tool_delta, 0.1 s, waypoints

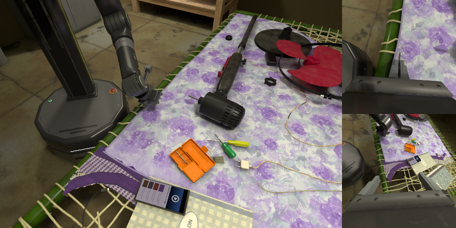R -412 336 193, 68 66 32, 66 -35 -66, 110. L -81 608 624, 27 81 52, 89 0 -46, 4. Camera 624, -2 75 66, 100 2 0

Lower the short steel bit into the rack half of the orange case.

R501500500500500500500 L500501500500500500496
